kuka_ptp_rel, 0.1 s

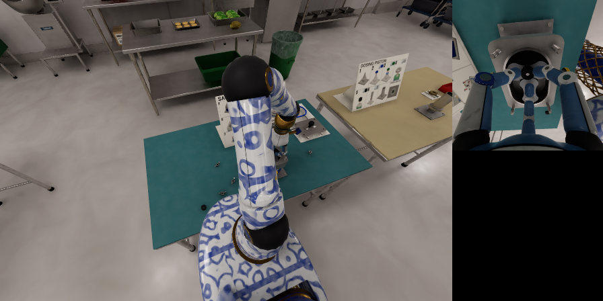R joints -6 33 -53 121 38 44 143, 360 -239 164, 0 0 -100, -82 57 0, 27, tips 0 -21 146, 19 8 145, -17 14 146. Torso joints 595. Base. Head -20 54. Camera 8 126 809, 55 -20 -81, -34 -94 0

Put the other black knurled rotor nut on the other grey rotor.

PTP_REL {A1 -0.26, A2 -0.30, A3 -0.36, A4 -0.09, A5 -0.40, A6 0.33, A7 0.28}
GRIP(30.8)
SET_thumb({thumb_x 0.0, thumb_y -1.5, thumb_z 0.6})
SET_index({index_x 0.6, index_y 1.2, index_z 0.5})
SET_middle({middle_x -1.1, middle_y -0.7, middle_z 0.3})
